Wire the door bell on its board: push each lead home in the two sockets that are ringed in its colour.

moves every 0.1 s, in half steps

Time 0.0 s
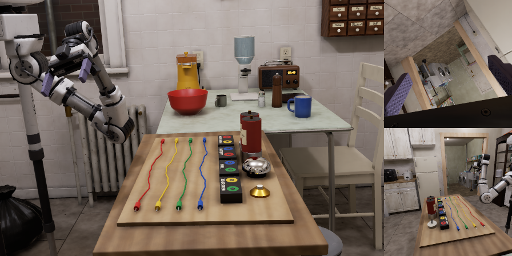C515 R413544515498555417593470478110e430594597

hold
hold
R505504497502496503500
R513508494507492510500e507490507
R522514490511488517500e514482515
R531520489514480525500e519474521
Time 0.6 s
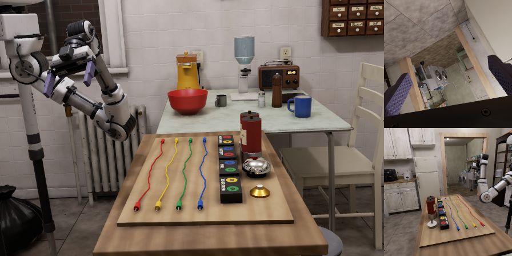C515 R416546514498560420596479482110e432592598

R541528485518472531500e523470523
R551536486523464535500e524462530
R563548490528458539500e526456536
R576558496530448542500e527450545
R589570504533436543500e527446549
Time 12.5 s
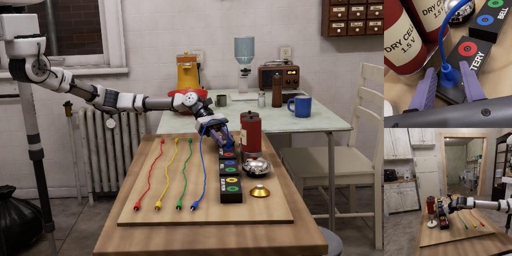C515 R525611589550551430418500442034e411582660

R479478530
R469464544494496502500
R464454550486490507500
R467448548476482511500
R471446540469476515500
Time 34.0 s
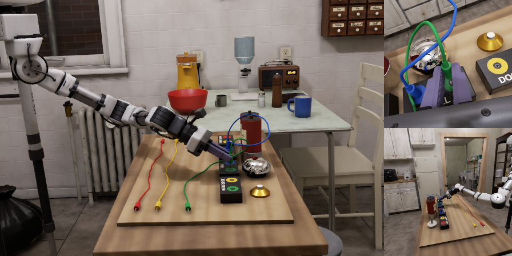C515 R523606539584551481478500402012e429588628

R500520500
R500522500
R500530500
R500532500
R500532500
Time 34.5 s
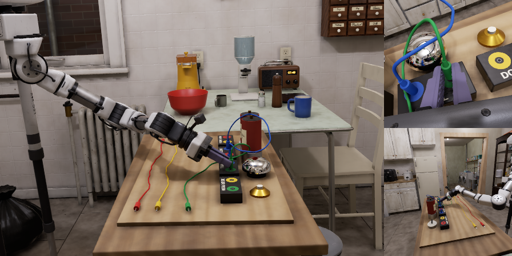C515 R523610539585549481478500402012e427591627

R502536499e499504498
hold
hold
R502524499
hold
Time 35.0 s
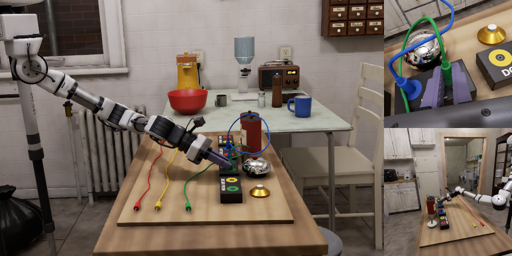C515 R523612539586548481478500402012e427592628

R502522499
R502510499
R502500499502500506522
R502496499
hold
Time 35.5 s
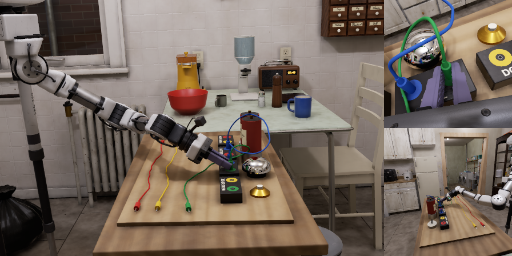C515 R523612539584550481478500402012e428591628

hold
hold
hold
R496498501
R482490505
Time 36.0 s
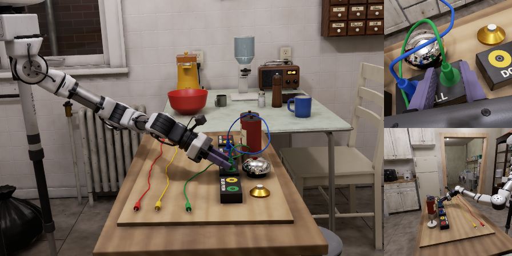C515 R523611539584550481478500402034e428591627

R465480509
R450468511499496510500e497494517
R446460512500492519500e509482511
R450454511501486531500e524470494
R458456509500482540500e536464474
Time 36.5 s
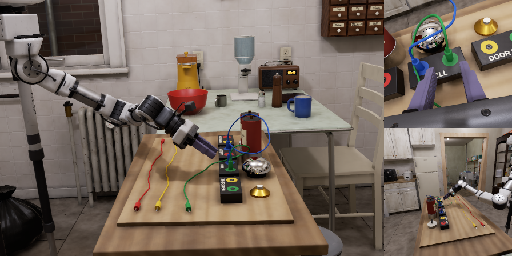C515 R511602542577563487485497401034e428589630

R464450507500476548500e546452458
R467446507501470549500e552444444
R472438504501466549500e553438434
R477436498500464548500e551432428
R479438483501460545500e548418428
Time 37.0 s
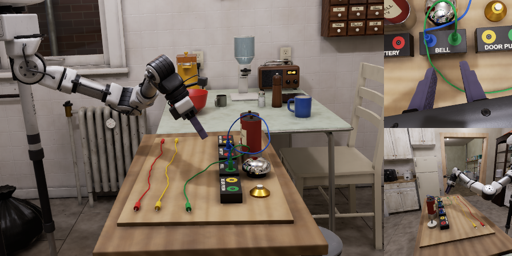C515 R504587543545589503514497401034e440575617

R478446467500458540500e544406428
R478462445498456537500e536402424
R483480430497452535500e524406420
R487496422495448532500e513418415
R489504421491448527500e505430420
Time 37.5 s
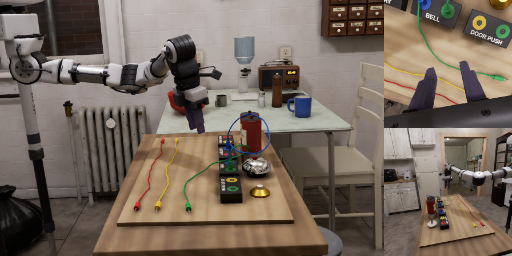C515 R499581527511599513554505416034e449551596

R489508421487446523500e498442432
R489508421484444520500e494458432
R488512424482444516500e490484442
R487520425478446514500
R487528429473448510500
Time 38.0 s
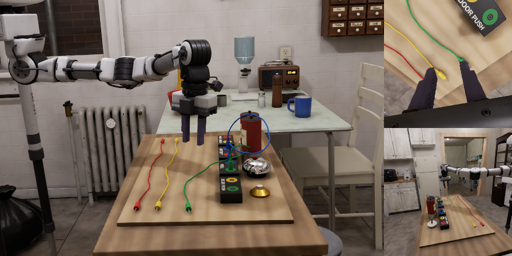C515 R496584507492600498586506450034e447543580

R487534437471448507500
R486540442467448505500
R486546449464450504500
R488552460462454504500
R491556468461458502500
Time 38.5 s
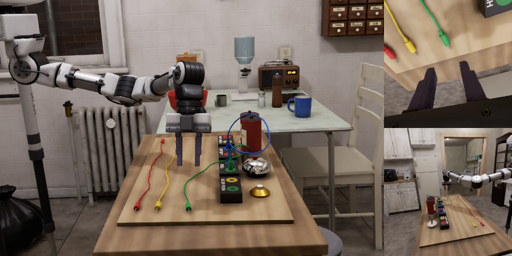C515 R493595494496594465599501490034e446559585

R493564478461464499500
R493568483467472498500
R496564491480482499500
R498552494491492501500
R500530500
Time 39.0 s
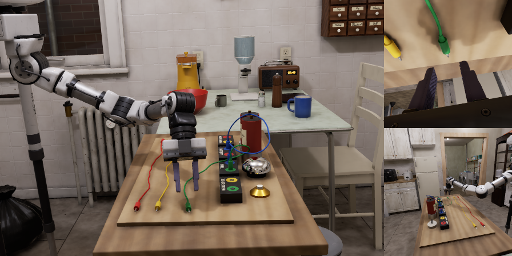C515 R491610491504585448600500508034e440579594

hold
R501500502
hold
R500502500500500500493
R500514500
R500528500500498500500
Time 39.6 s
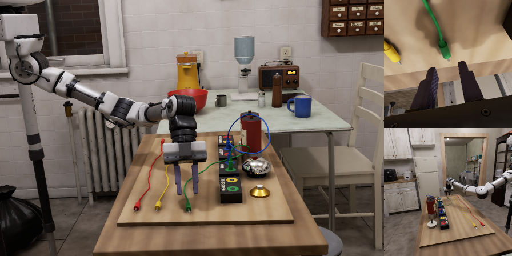C515 R492613491504585448600500508027e439580595

R500540500500496500500
R499540498
R500532500
R500524500
R500512500
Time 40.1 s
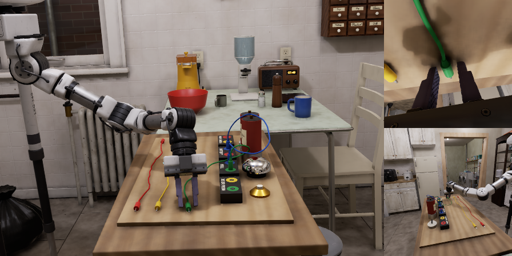C515 R492621491505585448600500510027e437584594

hold
R500500500
R500500500500500500473
hold
hold
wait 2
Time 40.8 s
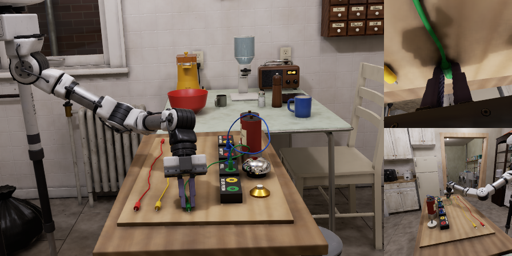C515 R491621491505585448600500510013e436585594

hold
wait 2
R500482500502500499500e508486504
R501462502507502496500
R504446502518506488500
R504446502531512482500
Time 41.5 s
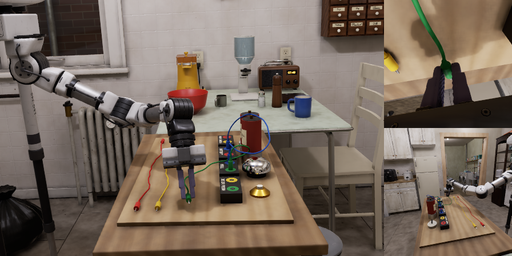C515 R492613491508589455600494507012e439580594

R508446504541516475500
R513448508546518472500
R519448511548520471500e521416455
R524452515548520471500e515420454
R529458522548520471500e509432458
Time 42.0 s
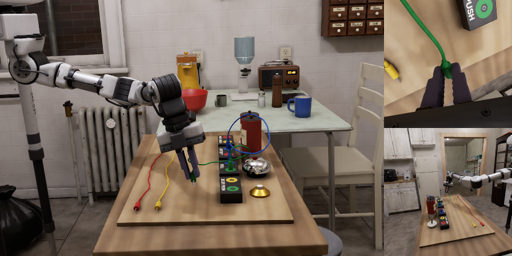C515 R496600494527596490594472483012e445560583

R530466524548522471500e504442459
R533474524548522471500e500450464
R534480523549524473500
R535486525550524474500
R537490524551524476500
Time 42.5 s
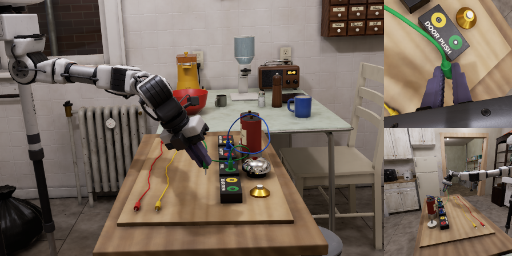C515 R505595500550584522579465450011e445549573

R539496522553524479500
R541504519553524482500
R540512514553524487500e480494455
R540520510551522490500e475502444
R538526504549518494500
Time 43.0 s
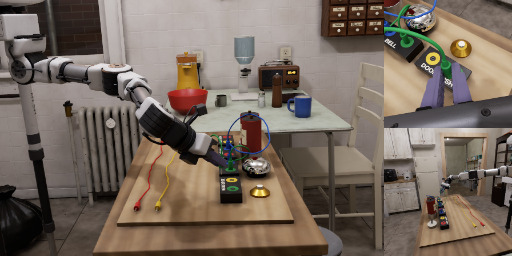C515 R516597505566561544563487423012e440547562

R536534500542516499500
R531540499529510500500
R528538499
R515526497502502499500
hold
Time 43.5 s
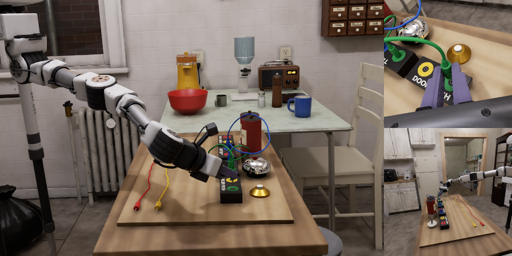C515 R522605504569552549558500419012e431553548

hold
hold
R500506500
R499512503
R499518503
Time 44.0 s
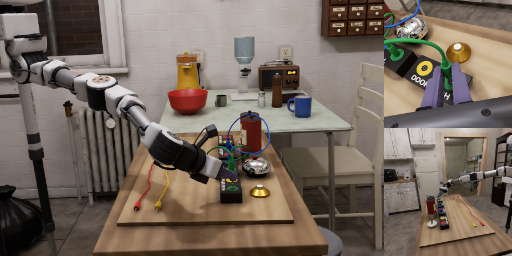C515 R522606505569553549558500418012e431554548

R500518500
R499520498
R500522500
R500528500
R499530498
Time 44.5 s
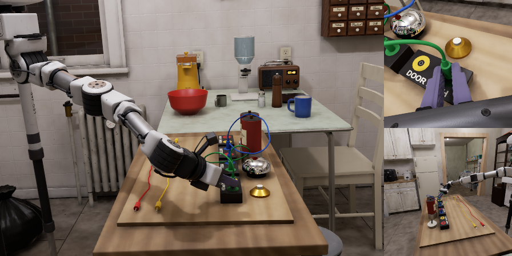C515 R522611505570552550558500419012e428557545

R500530500
R500534500
hold
hold
hold
R502512499
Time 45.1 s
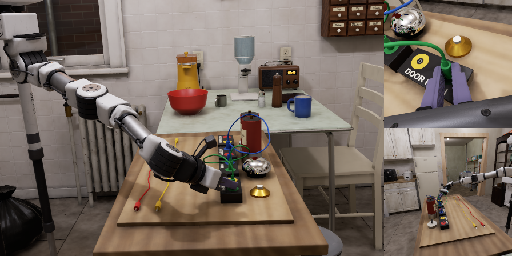C515 R522612505570550550558499419012e425559542

R502498499499500506522
R502496499
hold
hold
R497498499
